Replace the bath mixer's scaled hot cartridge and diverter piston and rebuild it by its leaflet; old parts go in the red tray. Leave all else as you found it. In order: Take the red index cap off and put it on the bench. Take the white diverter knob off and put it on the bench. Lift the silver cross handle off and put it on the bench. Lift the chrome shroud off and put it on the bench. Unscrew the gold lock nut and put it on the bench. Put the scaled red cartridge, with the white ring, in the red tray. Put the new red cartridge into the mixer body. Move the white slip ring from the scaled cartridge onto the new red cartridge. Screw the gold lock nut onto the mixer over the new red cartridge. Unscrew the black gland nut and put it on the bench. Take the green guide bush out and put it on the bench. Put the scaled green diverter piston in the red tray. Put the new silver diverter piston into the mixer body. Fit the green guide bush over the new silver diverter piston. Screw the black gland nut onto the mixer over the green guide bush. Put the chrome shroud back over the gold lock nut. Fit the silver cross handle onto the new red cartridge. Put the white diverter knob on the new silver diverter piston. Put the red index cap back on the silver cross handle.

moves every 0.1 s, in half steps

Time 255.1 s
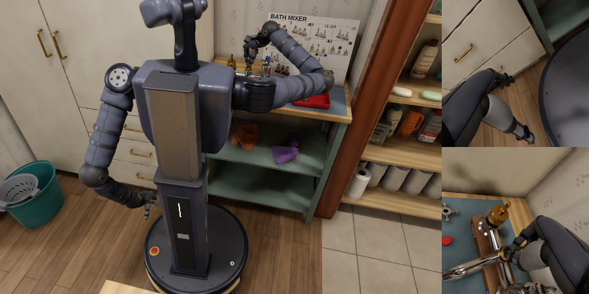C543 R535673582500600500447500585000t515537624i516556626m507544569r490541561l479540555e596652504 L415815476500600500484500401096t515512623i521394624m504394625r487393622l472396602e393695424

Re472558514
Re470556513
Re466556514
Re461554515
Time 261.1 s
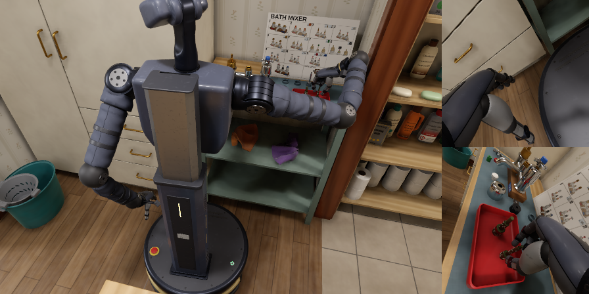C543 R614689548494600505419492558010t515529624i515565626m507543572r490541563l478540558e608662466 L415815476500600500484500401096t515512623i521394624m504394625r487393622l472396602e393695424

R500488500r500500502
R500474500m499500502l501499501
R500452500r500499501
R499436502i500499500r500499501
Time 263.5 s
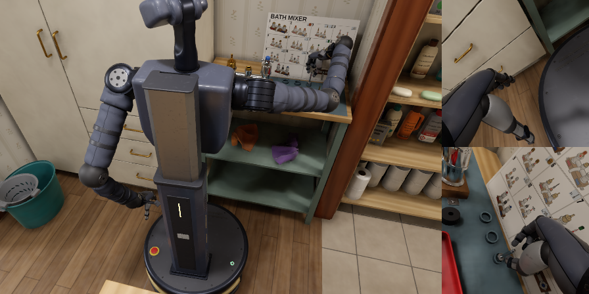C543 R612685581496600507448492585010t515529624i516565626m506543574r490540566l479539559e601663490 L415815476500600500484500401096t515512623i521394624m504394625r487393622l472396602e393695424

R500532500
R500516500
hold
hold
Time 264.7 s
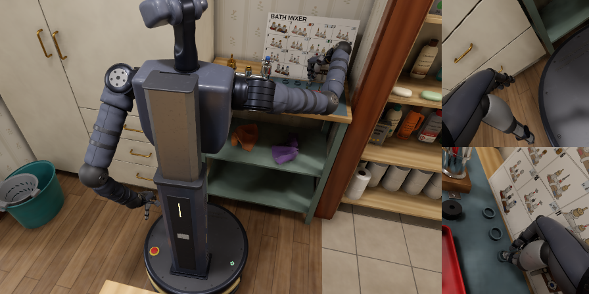C543 R612690581495600507448492585000t515534625i517552626m506543574r490540566l479539559e601665490 L415815476500600500484500401096t515512623i521394624m504394625r487393622l472396602e393695424

Ri501496499m501500497r500500497
Rm500500497l500500497
Ri500498499m500500497r500501498
hold
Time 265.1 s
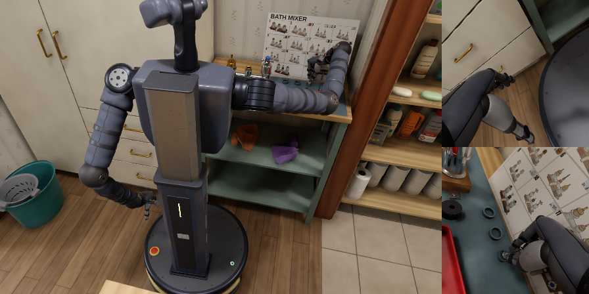C543 R612690581496600507448492585000t515534625i517553626m506543571r490540563l479539556e601665490 L415815476500600500484500401096t515512623i521394624m504394625r487393622l472396602e393695424

hold
R500490500m500501498r499500499l500501499
R500478500
R500458500
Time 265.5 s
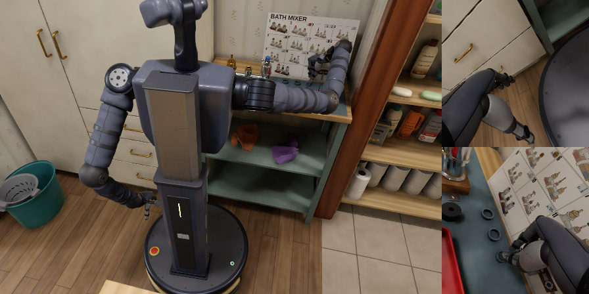C543 R612688581495600507448492585000t515534625i517552626m506544568r490541561l478540555e601664490 L415815476500600500484500401096t515512623i521394624m504394625r487393622l472396602e393695424

R498440499
R497416501
R494398500e506452519
R475394500
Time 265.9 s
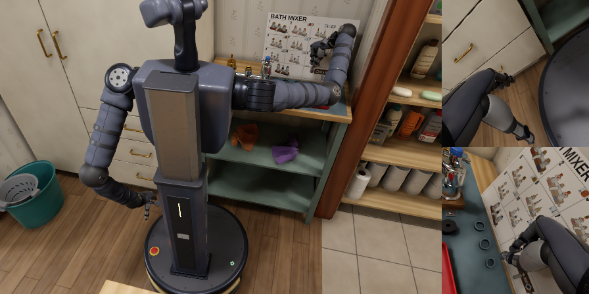C543 R611668581496600507448492585000t515534625i517552626m506544568r490541561l478540555e602657493 L415815476500600500484500401096t515512623i521394624m504394625r487393622l472396602e393695424

R453404501
R427426503498500499500
R406446504
R395466505498500499500
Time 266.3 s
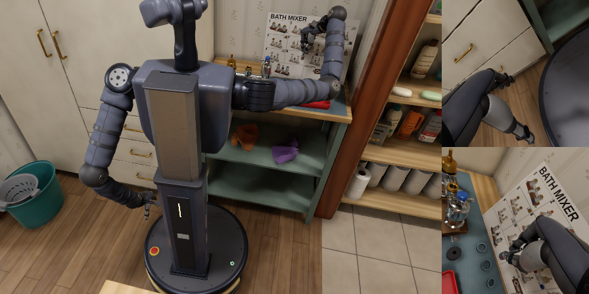C543 R597654582496600506448493585000t515534625i517552626m506544568r490541561l478540555e601653497 L415815476500600500484500401096t515512623i521394624m504394625r487393622l472396602e393695424

R391476504498500499500
R391480504
R389482503497500501500
R389482503
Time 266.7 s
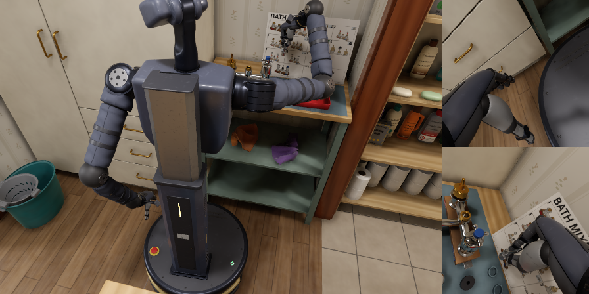C543 R571650582497600505448494585000t515534625i517552626m506544568r490541561l478540555e598655502 L415815476500600500484500401096t515512623i521394624m504394625r487393622l472396602e393694424

R391480504498500499500
R391480504
R391486504498500499500
R398506504
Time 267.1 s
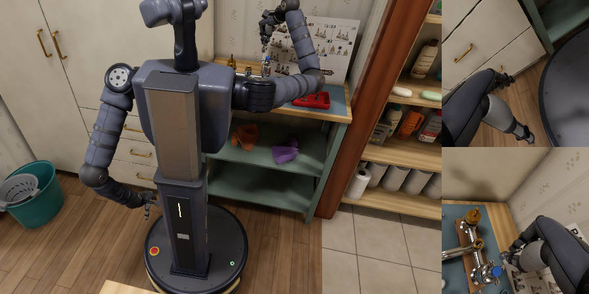C543 R550646582498600504448496585000t515534625i517552626m506544568r490541561l478540555e591654511 L415815476500600500484500401096t515512623i521394624m504394625r487393622l472396602e393694424

R408530503497498501500
R435558504
R465574503500500500500
R485564499
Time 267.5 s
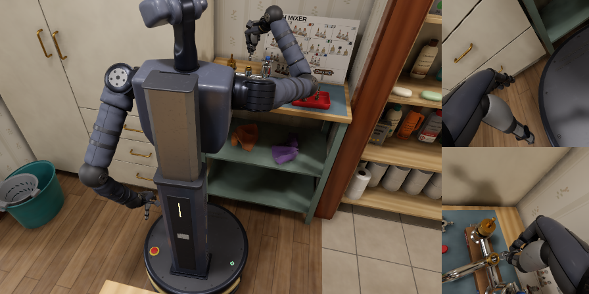C543 R535659583498600503448497585000t515534625i517552626m506544568r490541561l478540555e586661513 L415815476500600500484500401096t515512623i521394624m504394625r487393622l472396602e393694424

R496544499
R500522500
hold
hold
hold
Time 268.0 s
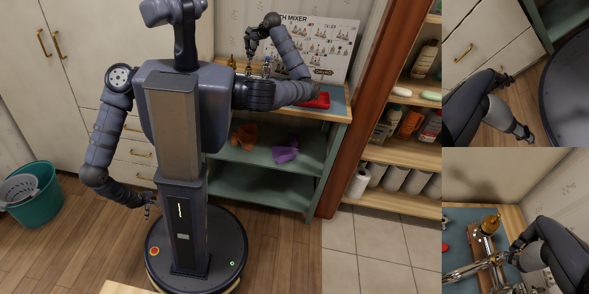C543 R535663583498600503448496585000t515534625i517552626m506544568r490541561l478540555e587664511 L415815476500600500484500401096t515512623i521394624m504394625r487393622l472396602e393694424

R500506500499500497500
R498514499
R498520499499500497500
R500524500
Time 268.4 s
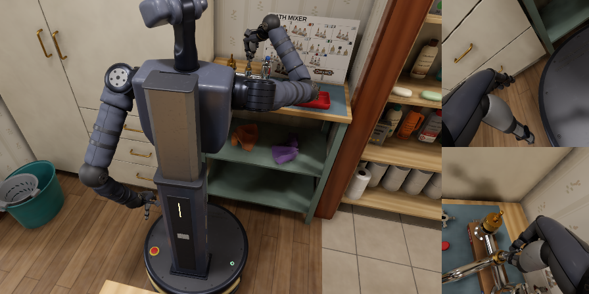C543 R535666583499600502448498585000t515534625i517552626m506544568r490541561l478540555e586665510 L415815476500600500484500401096t515512623i521394624m504394625r487393622l472396602e393695424

R500530500
R500534500
R500528500
R500518500
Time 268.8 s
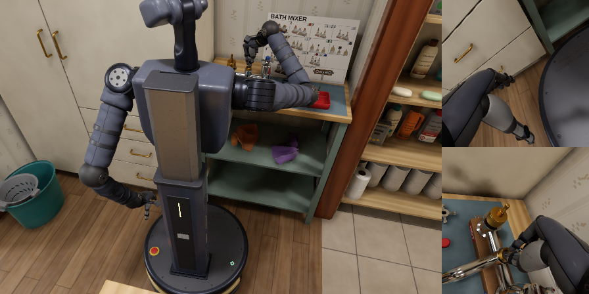C543 R535672583499600502448498585000t515534625i517552626m506544568r490541561l478540555e587668508 L415815476500600500484500401096t515512623i521394624m504394625r487393622l472396602e393694424

R500508500
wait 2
Rt500504499i500499500
Rt500501500i500501500
Rt500498500i500501500
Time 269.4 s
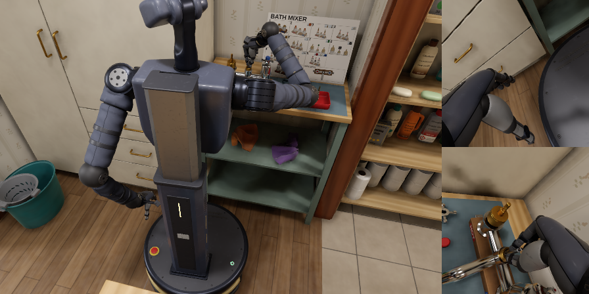C543 R535673583499600502448498585000t515533625i516552626m506544568r490541561l478540555e587669508 L415815476500600500484500401096t515512623i521394624m504394625r487393622l472396602e393694424

Rt500497500i499502501
R500502500t500497499i499505501
Rt500494499i498513500m500500502r500500501l500500501
Rt500494500i498513500m500499504r500500502l501499502
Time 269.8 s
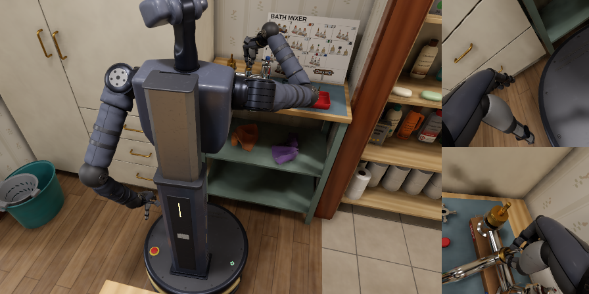C543 R535673583499600502448498585007t515529624i516557626m506544569r490541561l478540555e587669508 L415815476500600500484500401096t515512623i521394624m504394625r487393622l472396602e393695424

Rt500498500i499509499m500500502l501499503
Rt500502500i500503500m500500502r500500502
Rt500503500m500500502r500500502l500500502
R500492500r500500502
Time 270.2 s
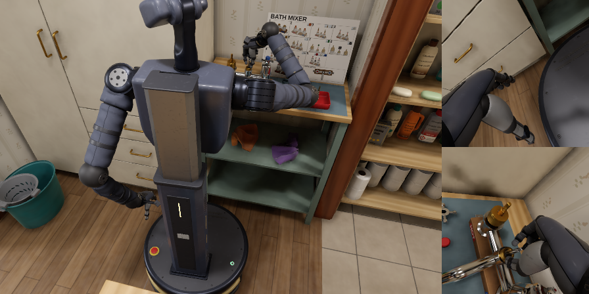C543 R535673583499600502448498585012t515527624i515566626m507544572r490541564l479539558e587669508 L415815476500600500484500401096t515512623i521394624m504394625r487393622l472396602e393694424

R500482500m500500502
R500464500
R500442500
R497440497t500497500i500503500
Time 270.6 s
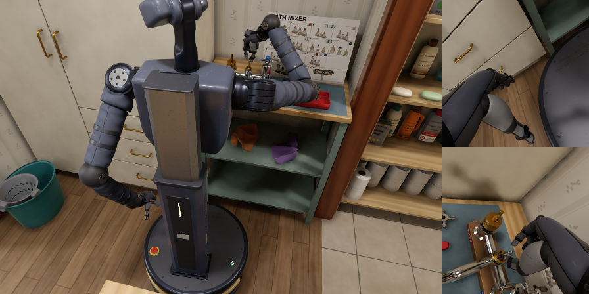C543 R535664583499600502448498585011t515528625i515566626m507544574r490541565l478539559e586665510 L415815476500600500484500401096t515512623i521394624m504394625r487393622l472396602e393694424

R494456492500496500500
R487488477497490501500e507492498
R478522459497484501500
R468550445497478501500
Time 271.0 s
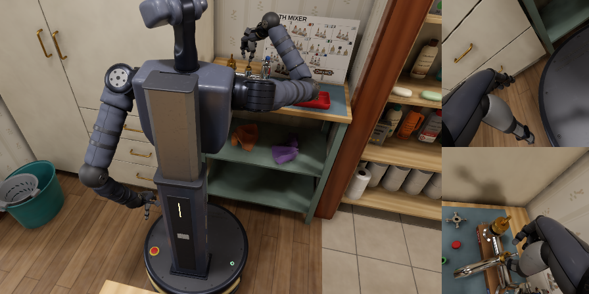C543 R531664576499600501441498581015t515525625i515568626m507544574r490541565l478539559e588664510 L415815476500600500484500401096t515512623i521394624m504394625r487393622l472396602e393695424

R462562437495474503500
R460566432495474503500
R460568432495474503500
R461568434495474503500
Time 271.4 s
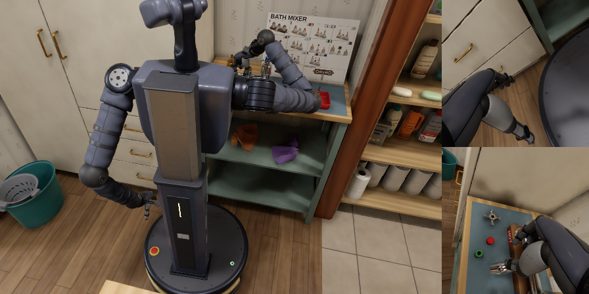C543 R524677563498600498428500569016t515525625i515568626m507544574r490541565l478539559e590673502 L415815476500600500484500401096t515512623i521394624m504394625r487393622l472396602e393695424

R464568437495474503500
R473558453497480503500
R485544476
R494528492
